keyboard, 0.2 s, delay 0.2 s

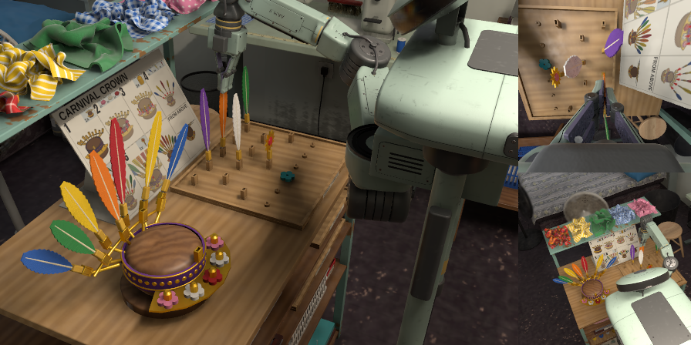R -85 649 1377, -9 99 -5, -90 -6 43, 2. Base. Camera 874, 0 56 83, 100 -1 0

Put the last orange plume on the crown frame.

> r13 s4 x2
